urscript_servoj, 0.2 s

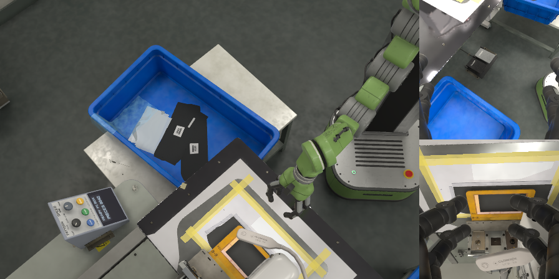R joints 37 23 32 81 58 -149 -23, 522 -541 626, 26 -26 -93, 71 71 0, 45, tips 18 -31 146, 18 30 146, -18 30 146, -18 -30 146. L joints -4 41 42 15 90 -121 40, 643 -28 615, -11 -73 -67, -98 19 -6, 126, tips 18 74 147, 18 -74 147, -18 -74 147, -18 74 147. Torso joints 730. Camera 873 -669 1926, -38 -7 -92, -5 100 -5
servoj([0.6389, 0.3936, 0.5528, 1.4074, 1.0045, -2.5954, -0.3958]) # right
rq_move(164) # right
set_thumb([0.018, -0.031, 0.146]) # right
set_index([0.018, 0.030, 0.146]) # right
set_middle([-0.018, 0.030, 0.146]) # right
set_ring([-0.018, -0.030, 0.146]) # right
servoj([-0.0693, 0.7103, 0.7320, 0.2572, 1.5705, -2.1181, 0.6943]) # left
rq_move(0) # left
set_thumb([0.018, 0.074, 0.147]) # left
set_index([0.018, -0.074, 0.147]) # left
set_middle([-0.018, -0.074, 0.147]) # left
set_ring([-0.018, 0.074, 0.147]) # left
set_torso([0.730])

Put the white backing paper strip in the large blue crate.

servoj([0.6396, 0.3929, 0.5675, 1.4005, 1.0184, -2.6122, -0.3828]) # right
set_index([0.018, 0.031, 0.147]) # right
set_middle([-0.018, 0.031, 0.147]) # right
set_ring([-0.018, -0.030, 0.147]) # right
servoj([-0.0705, 0.7133, 0.7358, 0.2592, 1.5757, -2.1253, 0.7054]) # left
set_torso([0.709])
